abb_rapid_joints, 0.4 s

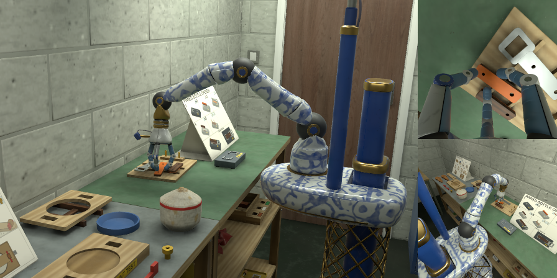R joints -20 47 -2 73 15 60 88, 588 228 43, -5 19 -98, 22 -96 -19, 39, tips 0 -28 147, 24 14 146, -24 14 147. Torso joints 513. Base. Camera -245 1772 619, 36 -90 -26, -92 -38 3
MoveAbsJ [-19.7,46.7,-2.1,73.0,14.7,60.4,88.2], vmax, fine, tool0;
g_MoveTo 39.5;
Set_thumb [0.0,-27.9,146.6];
Set_index [23.7,14.0,146.3];
Set_middle [-24.2,13.7,146.9];
Set_torso [512.8];
Set_base [0.0,0.0,0.0];

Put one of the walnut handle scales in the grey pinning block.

MoveAbsJ [-19.6,47.2,-2.0,73.1,14.8,59.7,87.8], vmax, fine, tool0;
g_MoveTo 37.3;
Set_thumb [0.0,-28.2,147.1];
Set_index [20.8,12.1,146.4];
Set_middle [-21.3,12.2,146.9];
